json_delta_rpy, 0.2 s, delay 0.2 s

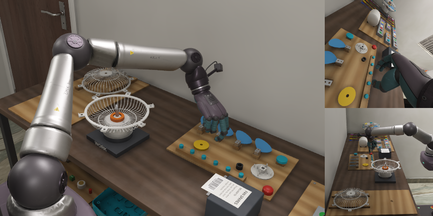R 599 -106 123, 0 0 -100, -21 -98 0, 34, tips 15 23 124, 24 72 126, 6 72 125, -10 40 67, -21 39 60. Base. Camera -205 -542 751, 67 53 -52, 64 -77 3

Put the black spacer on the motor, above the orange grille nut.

{"arm": {"position": {"x": 9.2, "y": -25.0, "z": -20.5}, "rotation": {"roll": 0.0, "pitch": 0.1, "yaw": -4.6}}}
